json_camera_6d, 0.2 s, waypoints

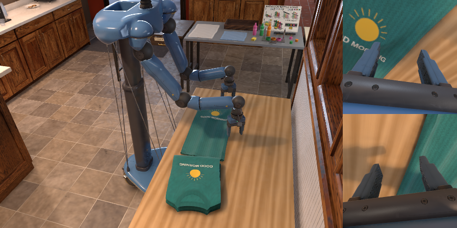R 384 115 1713, 4 81 58, -98 14 -12, 69. L 403 -108 2024, 5 81 59, 98 -14 11, 69. Base. Camera 2034, -4 -81 -58
{"right": {"position": [0.384, 0.115, 1.713], "rotation": [0.176, 0.566, -0.805, -0.984, 0.136, -0.119], "gripper": 0.069}, "left": {"position": [0.403, -0.108, 2.024], "rotation": [-0.172, -0.571, 0.803, 0.984, -0.141, 0.111], "gripper": 0.069}, "base": [0.000, 0.000, 0.000]}

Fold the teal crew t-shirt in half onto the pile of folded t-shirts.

{"right": {"position": [0.418, 0.081, 1.752], "rotation": [0.391, 0.523, -0.757, -0.919, 0.264, -0.292], "gripper": 0.069}, "left": {"position": [0.355, -0.077, 1.978], "rotation": [-0.394, -0.523, 0.756, 0.918, -0.265, 0.295], "gripper": 0.069}, "base": [0.000, 0.000, 0.000]}
